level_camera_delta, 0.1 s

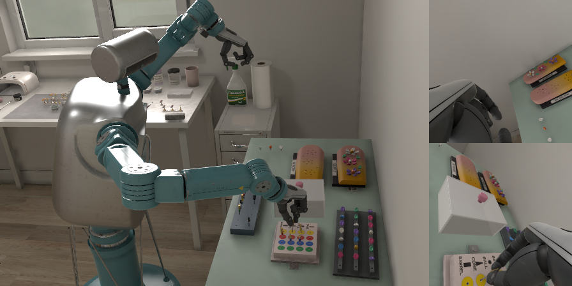R 138 814 1112, 5 100 3, 84 -6 54, 0, tips 15 38 125, 16 55 126, 6 44 69. L 29 543 1622, 0 100 0, -100 0 -10, 8, tips 18 -31 106, 18 -63 108, 6 -43 74. Base. Camera 879, -4 45 89, 100 9 0

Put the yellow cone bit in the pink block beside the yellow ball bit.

R499501500500500500501t500505499i501495499m500500501 L500500500500500500501i501500500m500500500 B500500500
